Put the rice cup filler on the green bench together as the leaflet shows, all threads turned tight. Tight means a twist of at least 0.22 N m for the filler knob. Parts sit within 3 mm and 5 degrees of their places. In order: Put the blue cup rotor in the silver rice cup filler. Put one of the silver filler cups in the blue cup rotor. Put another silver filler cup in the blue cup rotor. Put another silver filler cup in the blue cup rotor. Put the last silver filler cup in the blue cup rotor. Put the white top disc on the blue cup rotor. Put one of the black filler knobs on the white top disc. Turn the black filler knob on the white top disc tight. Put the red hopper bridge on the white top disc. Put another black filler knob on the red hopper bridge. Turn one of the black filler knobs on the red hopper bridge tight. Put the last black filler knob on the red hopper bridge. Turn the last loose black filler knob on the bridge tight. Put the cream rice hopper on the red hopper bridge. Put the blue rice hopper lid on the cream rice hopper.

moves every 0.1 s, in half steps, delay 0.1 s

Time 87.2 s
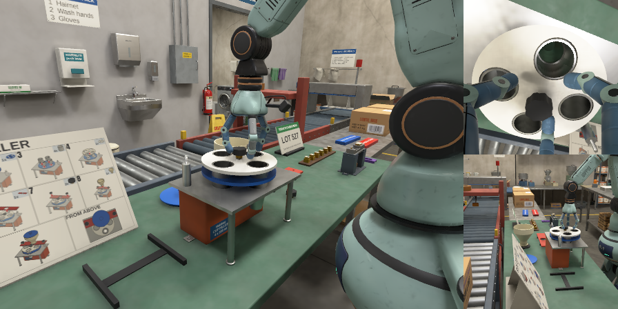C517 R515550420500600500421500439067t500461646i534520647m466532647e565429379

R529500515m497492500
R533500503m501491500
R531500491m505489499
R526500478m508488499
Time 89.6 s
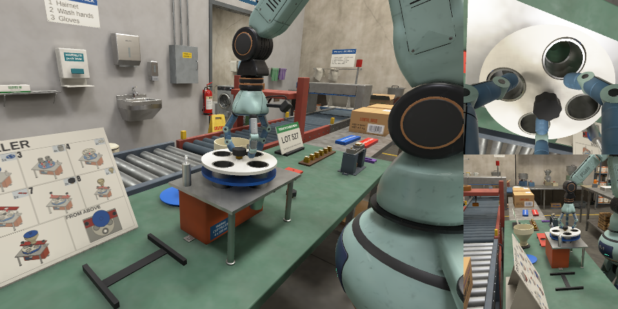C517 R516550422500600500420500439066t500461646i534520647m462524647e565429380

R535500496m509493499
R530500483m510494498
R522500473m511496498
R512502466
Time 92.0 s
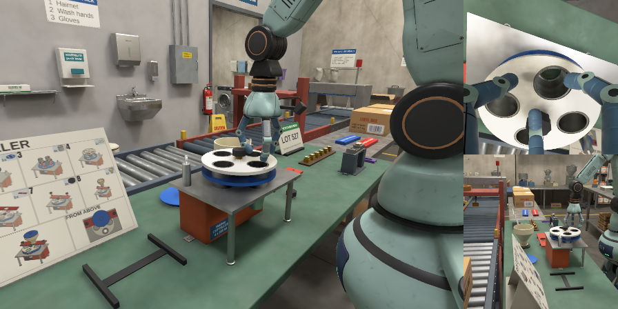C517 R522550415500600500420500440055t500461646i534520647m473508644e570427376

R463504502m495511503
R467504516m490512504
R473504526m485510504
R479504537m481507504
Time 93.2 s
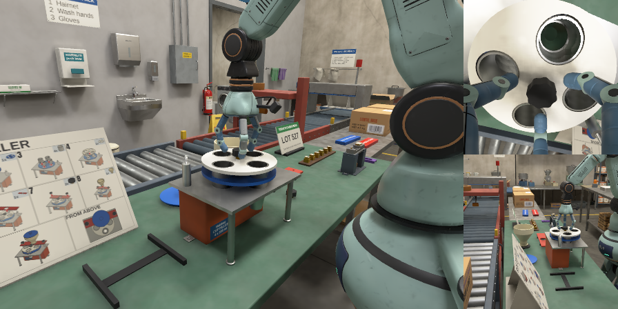C517 R510551422500600500420500439063t500461646i534520647m465520647e561430382

R501502497m511494500
Rt500511500i490494500m511494500
Rt500512500i489494500m511494500
Rt500506500i495497500m506497500
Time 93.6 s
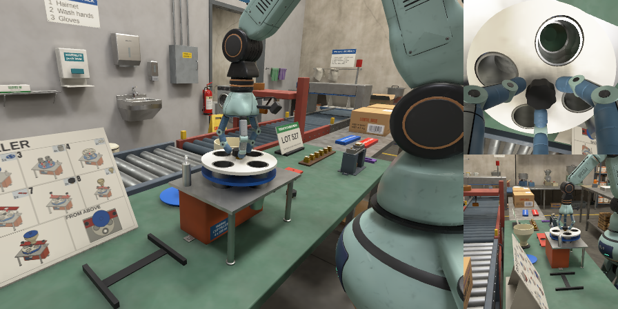C517 R510551422500600500420500439040t500473646i524514647m476514647e561430382

Rt500506498i492495497m508495497
Rt500511494i484491491m516491491
Rt500515492i479488488m520488488
R500500500500524500500
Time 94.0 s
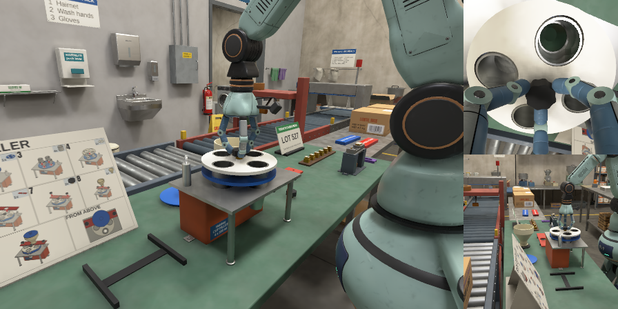C517 R510552422500600500420500439031t500477646i521512646m480512646e561430382

R500498500500564500500
R500498500500592500500i480490490m518489490
R500498500502600499500t500515493i479490488m519488489
R500498500502602499500t500517492i476488486m522486487
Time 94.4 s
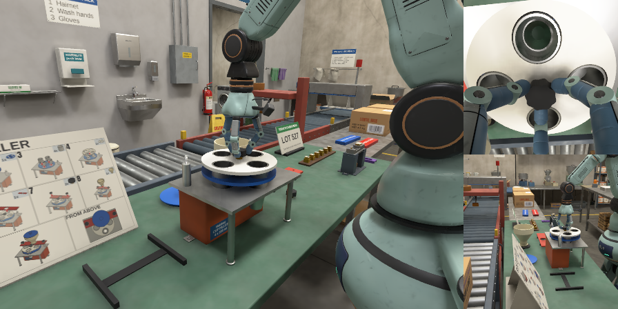C517 R510552422500600500401500486030t500477645i521511646m480512646e561430382

R500498500501602502500t500519491i473487484m524485485
R501498502501604502500t500520490i472486483m526484483
R501498502500604500500
R501498502500602500500
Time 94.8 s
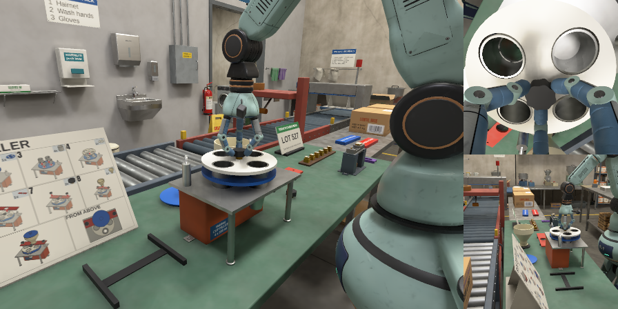C517 R510552422500600500419500559030t500478645i521510646m480512646e561430382

R501498502500602500500
R500496500500602500500i470489483m523482484
R499496498500604500500i469491483m521480485
R499498498503590501500i468492483m519478485
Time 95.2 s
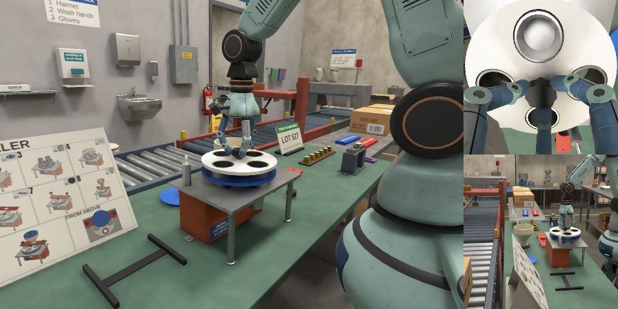C517 R510552422500600500482500598030t500477645i523507646m485516645e560431382

R498498501503562501500i467496483m516473485
R503500501497478499500t500521489i468500484m513468484
Ri471503486m513466483
Rt500520490i472503487m515467483
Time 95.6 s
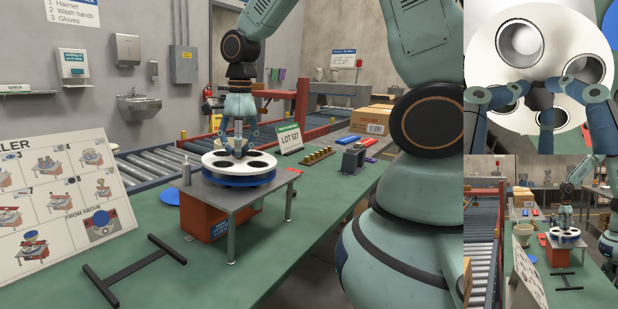C517 R509552422500600499499501600028t500477645i518504644m483518645e560431383

hold
Rt500521490i475501488m518467482
R509500497500510500500
R511500496500540500500i476501488m517466481
R511500496499552498500t501522488i476502488m517465481
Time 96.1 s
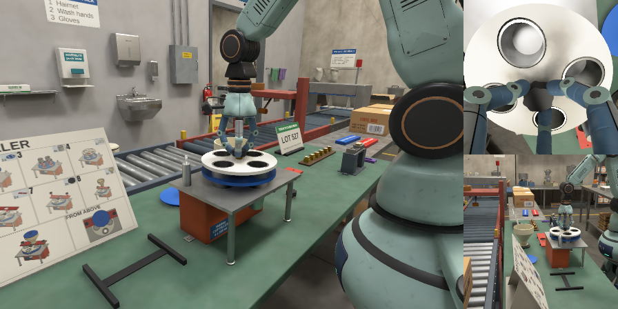C517 R508552422500600500500500600028t500477645i517507644m482518646e560431383

R509500497499534498500
Rt501523488i474505489m513463482
hold
Rt501522489i474507489
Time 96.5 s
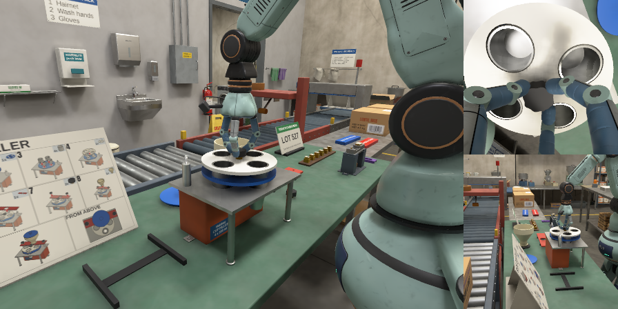C517 R509552422500600500523500597028t500477645i518505644m486520645e560431383

Rt501514494i484502494m512477489
R509498495t500502499i497501499m501496499
Rt500498500i501501500m499501500
R508498497t500496500i502502500m496501500
Rt500492500i506507500m490502500
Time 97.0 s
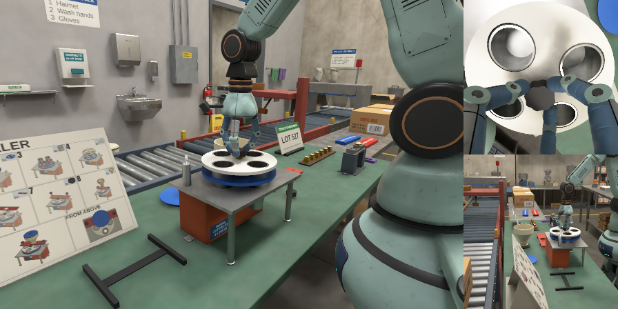C517 R509552422500600500524500597033t500476645i522505645m487523645e560431382

Rt500478501i519516501m476506501
Rt500469501i533524500m467508502
Rt500463501i537526500m463512502
Rt500472500i528519500m470511500
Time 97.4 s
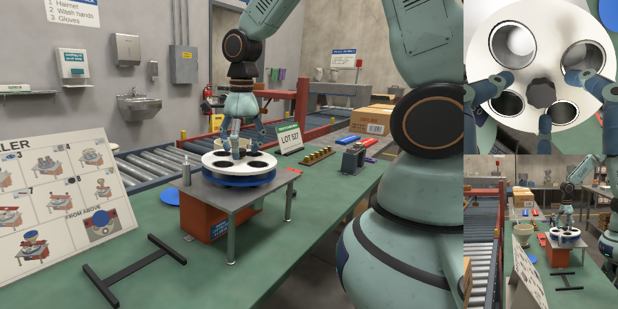C517 R510552422500600500525500597082t500450647i544522647m461528647e561430382

Ri514510500m481508499
R500496500t500492499
R500484500
R502470506500498500500t500497500
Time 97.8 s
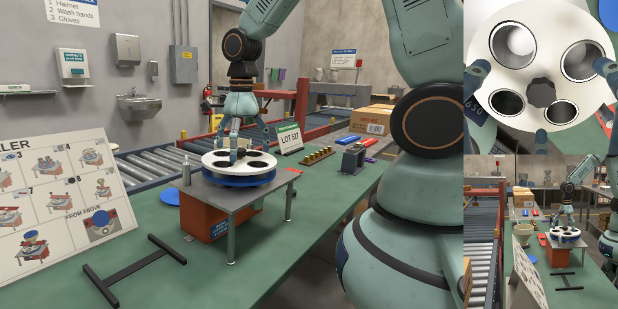C517 R510551422500600500525500597131t500428647i565536646m437537647e561430382

R505458526500492500500t500499500m499500500
R508458546500482500500
R511472562500472500500
R514488569499466498500
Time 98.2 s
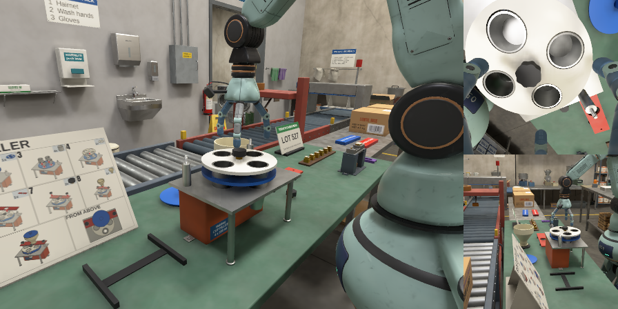C517 R511543428500600500515500599132t500426646i565536647m436537646e564429381

R517498573499464498500
R519502567500464500500
R522504562500464500500
R524506557502464499500
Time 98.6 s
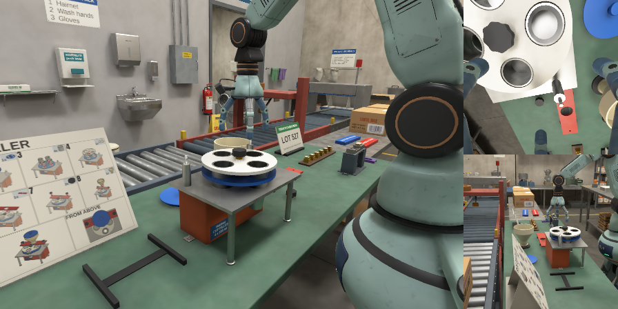C517 R515542443500600499488501599132t500426646i565537647m436537646e562431388

R523510555502464499500
R523512553500464500500
R524516551500466500500
R526516550502466499500
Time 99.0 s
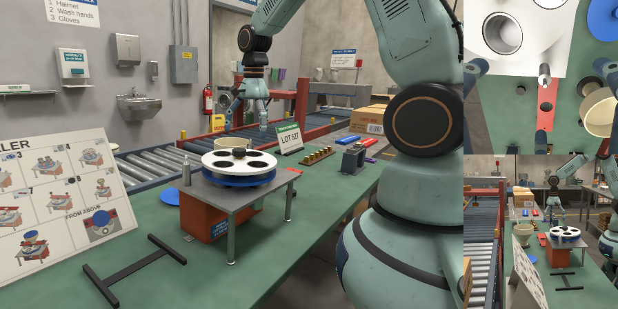C517 R520544456500600499461501592132t500426646i565537647m436537646e561434395

R527518546502464499500
R527520546500464500500
R526522544500464500500
R527522541502464499500
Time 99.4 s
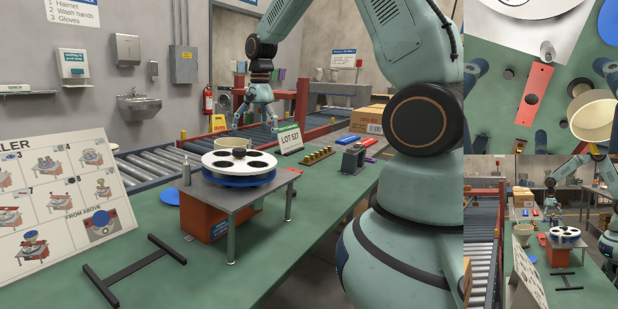C517 R526548466501600499438501579132t500426646i565537647m436537646e560437402

R529524541502464499500
R527524541500466500500
R529528541500464500500
R530530536500464500500
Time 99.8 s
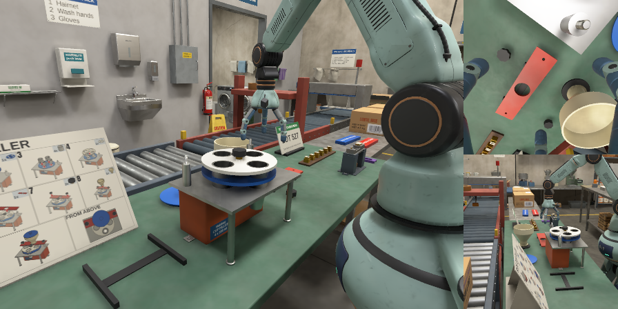C517 R532554475501600499419501559132t500426646i565537647m436537646e560441409

R529530534500464500500
R529532534501466502500
R530534536503464501500
R531536536502464499500
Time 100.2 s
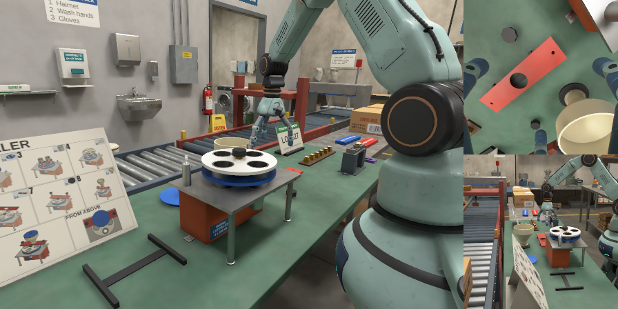C517 R539561482500600499406500535132t500426646i565537647m436537646e561445416

R533540533500464500500
R531542529500464500500
R533544529502464499500
R533546529502466499500
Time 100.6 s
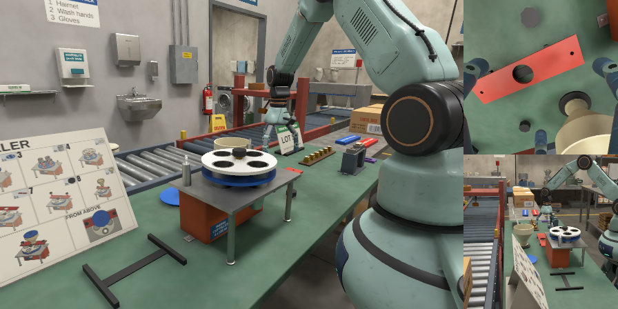C517 R546570489500600500400500508132t500426646i565537647m436537646e563451424

R535550528500464500500
R533554529500464500500
R532556525500468500500
R526552519503472501500
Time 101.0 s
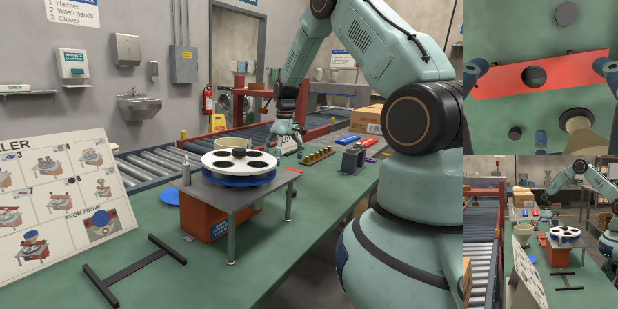C517 R554581496500600499402500481132t500426646i565537647m436537646e565458432

R517540511503480501500
R510526505502488499500
R504512501
hold
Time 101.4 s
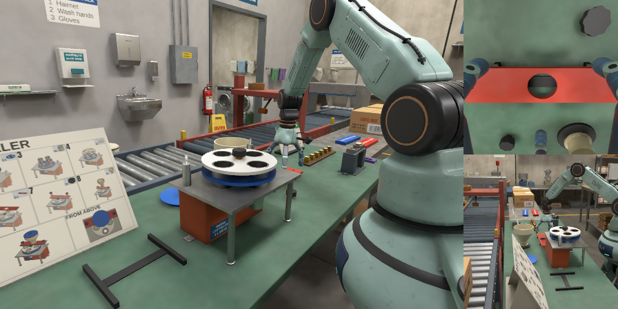C517 R557588498500600500405500468132t500426646i564536647m436537646e566463437

R500500500500500500500
hold
hold
R496510501
R492524503
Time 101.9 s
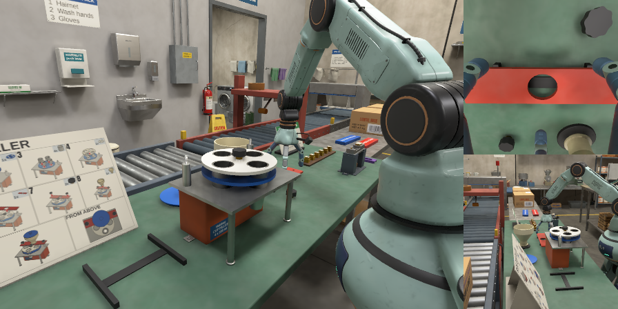C517 R557589498500600500405500468132t500426646i564536647m436537646e566464437

R491538503
R492544503498502501500
R498544501
R500540500
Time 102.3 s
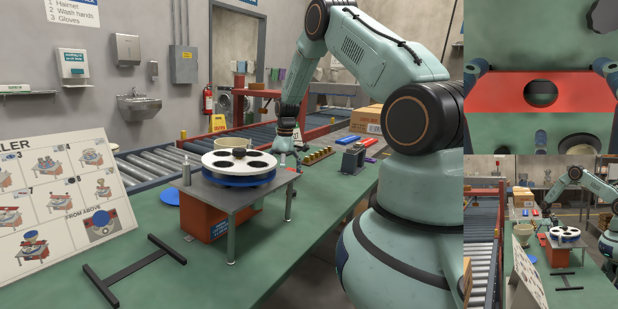C517 R555597498500600499405500469132t500426646i564536647m436537646e564469440

R500532500
R500522500
hold
R500502500
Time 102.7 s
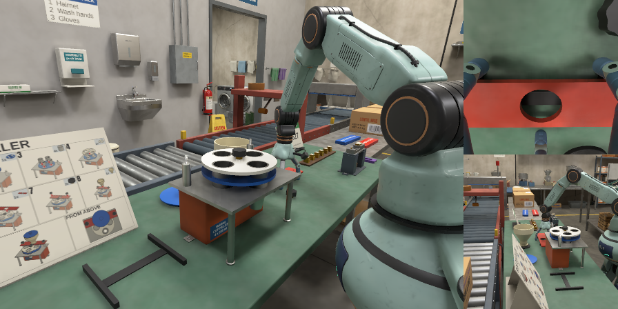C517 R555603498500600499405500469132t500426646i564536647m436537646e564474443

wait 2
Rt500512500i489494500m511494500
hold
Rt500511500i489495500m510494500
Rt500505500i490495500m510494500
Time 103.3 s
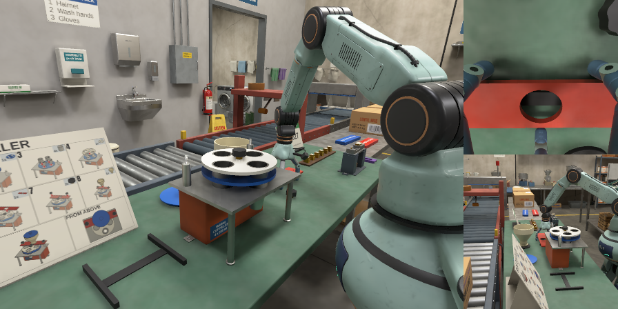C517 R555603498500600499405500469115t500435647i557532647m443533647e564474443

Rt500504500i489494500m510494500
Rt500504500i490494500m510494500
Rt500506500i496497500m499500500
Rt500508500i500501500
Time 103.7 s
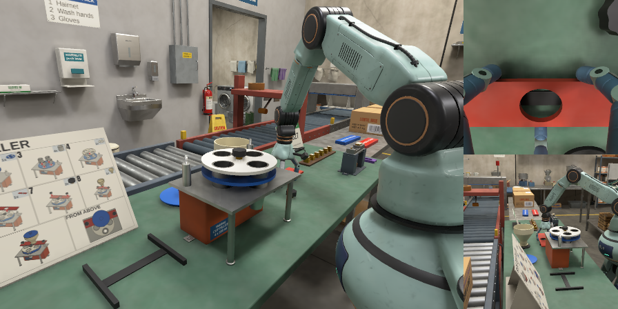C517 R555603498500600499405500469097t500441647i547526647m451528646e564474443

Rt500509500
Rt500499500i498500500m501499500
Rt500503500i489495499m511494500
Rt500510499i480489497m521488498
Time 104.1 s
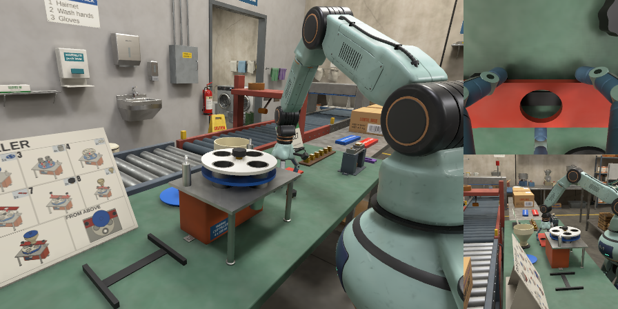C517 R556603498500600499405500469095t500447647i547527647m448530646e564474443

Rt500517498i476487495m526485497
Ri479491497
Rt500519497i479495496m531481494
Ri481500497m529481495
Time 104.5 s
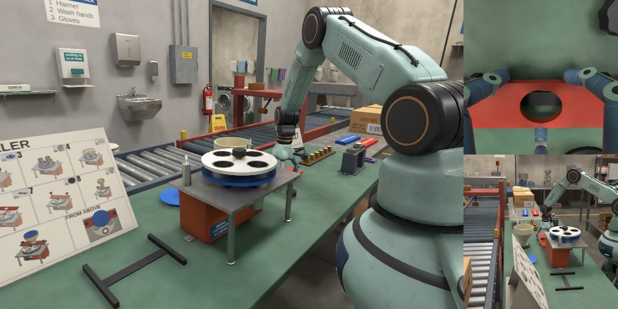C517 R556603498500600500405500469082t500451646i538516645m450529646e564474443

Rt500514498i483502498m527481496
Rt500510499i485505499m524482497
Rt500507499i488507499m520483498
R500492500t500504499i491509499m517485498
R500480500t500503500i493508500m516485499
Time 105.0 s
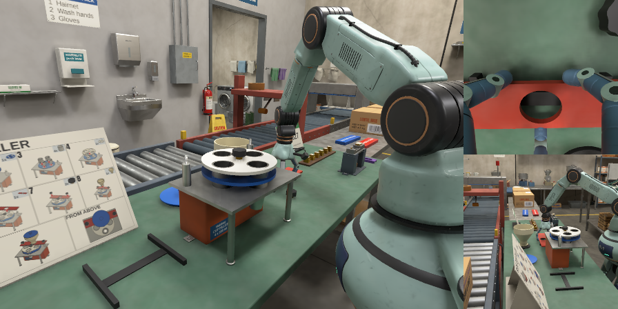C517 R556603498500600499405500469081t500454646i537516646m449529647e564474443

R498458501i493499499m520490499
R498432501t500506499i491497498m523490498
R494408502t500508499i488496497m526488498
R491396503
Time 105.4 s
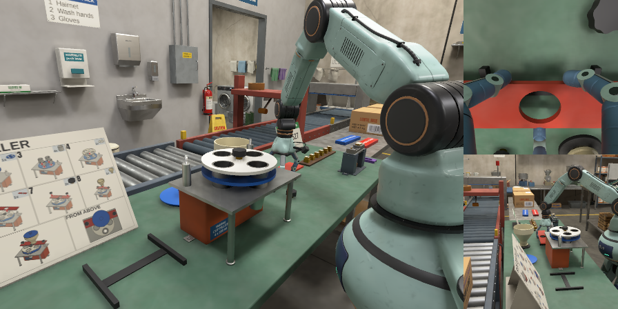C517 R555595498500600500405500469082t500453646i537516646m448529647e564468440

R480394505t500507499i488500498m522487498
R472396504t500506499i489501498m520487498
R460400499t500505500i490502499m519488499
R447406493500500500500t500504500i491503499m518488499
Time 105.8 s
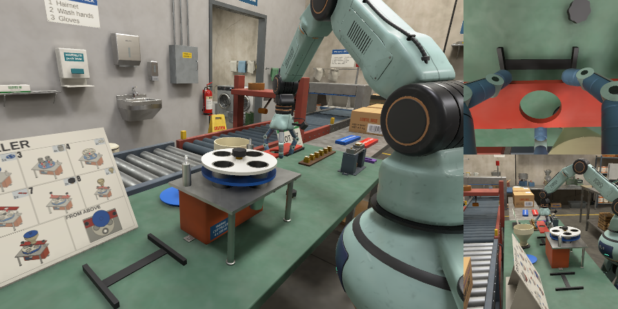C517 R551573499500600500405500469081t500453646i537515646m449529646e565457432

R433414485m518489499
R426428475
R422442464500500500500t500506499i490502498m520488498
R418454452i489502498
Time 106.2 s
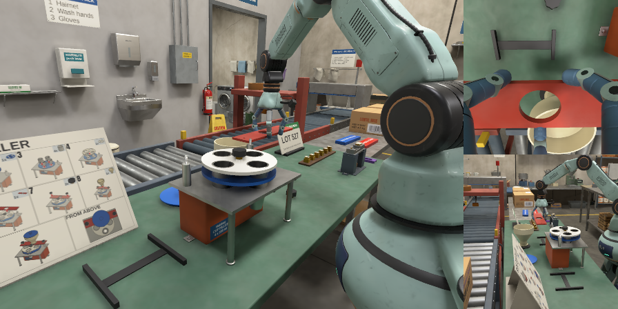C517 R538555496500600500405500469082t500453647i537515646m449529647e561451423

R416464442
R419472433
R426478426
R433482422
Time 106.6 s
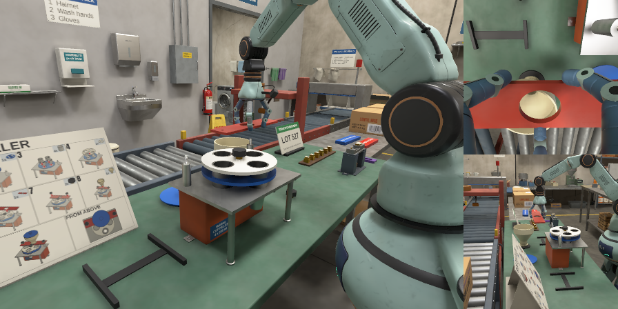C517 R519547484500600500405500469081t500453647i537515646m449529646e555446414

R438488413i490503499m519488499
R443492410
R453494406
R460496402
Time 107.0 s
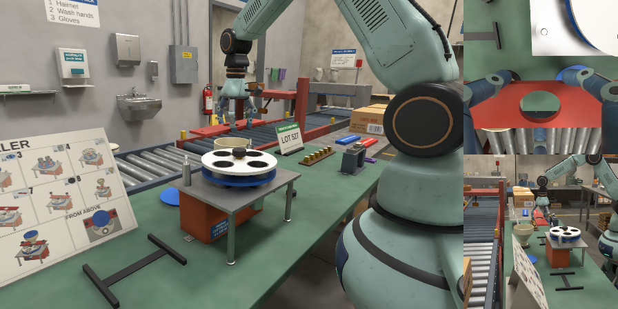C517 R505545466500600500405500469081t500453646i537516646m448529647e552442404

R472498400
R484500398
R495504406
R508508419500502500500
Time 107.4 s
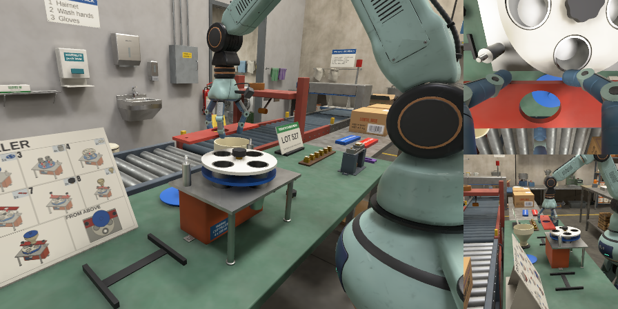C517 R499545444500600500405500469081t500453646i537516646m448529647e552436393

R514512442
R513514464
R509510482
R504502494
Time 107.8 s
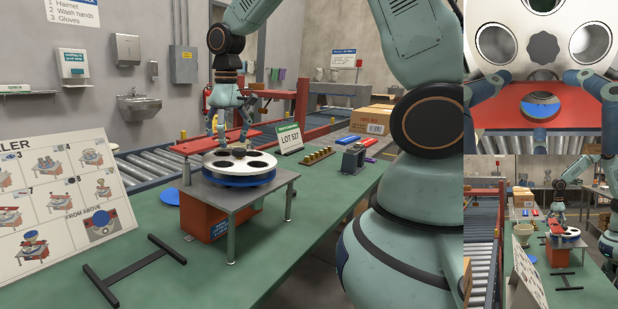C517 R501548431500600500405501470081t500453646i537516646m448529647e555433387

hold
hold
R502500499499498503500
R501504496
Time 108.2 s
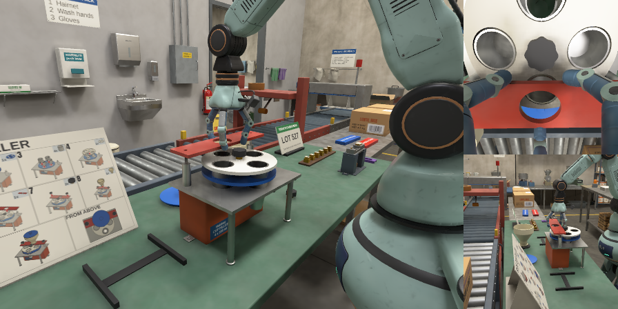C517 R501548430500600500405500470081t500453646i537516646m448529647e555433387

R501506496499498503500
R501508496
R501508497
R500510500
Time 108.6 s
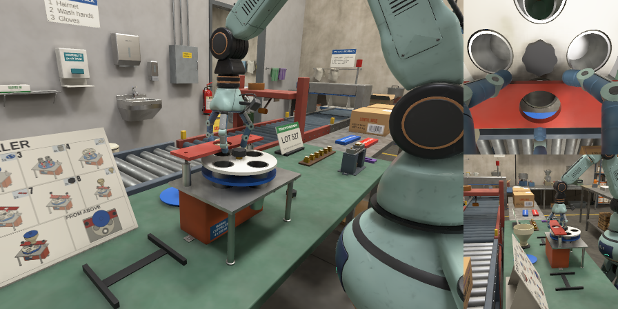C517 R501550429499600499405499469081t500453646i537516646m448529647e555433387

R500510500
R500508500
R500508500
R500510500
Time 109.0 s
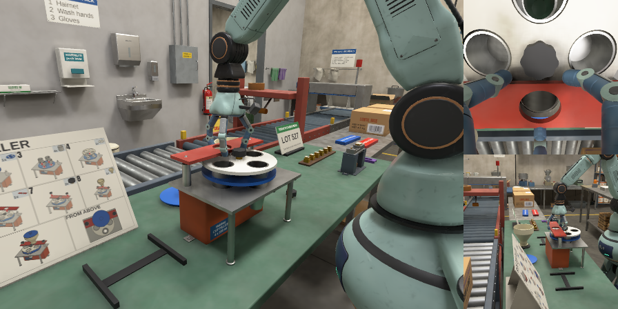C517 R501553429499600499405499469081t500453646i537516646m448529647e554434388

R500510500
R500508500
R500498500
hold
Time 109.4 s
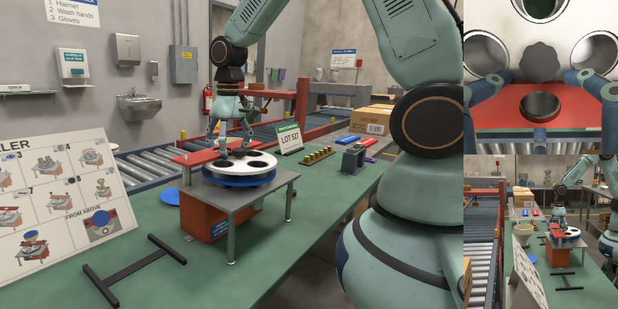C517 R501554429499600499405499469081t500453646i536516646m448529647e553435389

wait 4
Ri491501499
Rt500502500i495501500m509494500
Rt500499500i501500500m499500500
Rt500498500i502501500m498501500
Rt500496500i504503500m497502500
Rt500487500i516512500m491506500
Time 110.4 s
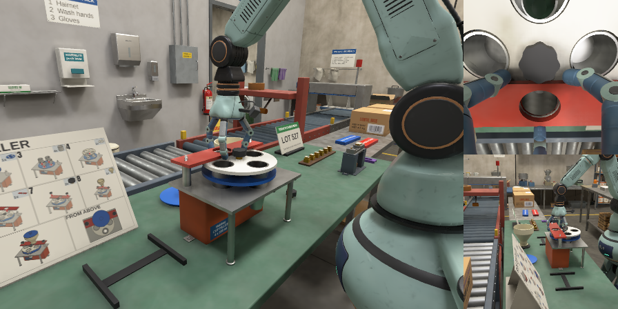C517 R501554429499600499405499469084t500452646i538516646m446529647e553435388

Rt500477499i525519499m484510499
R500498500t500482500i519515500m489507500
R502490499t500491500i509508500m498502500
R502470499t500500501m506498500
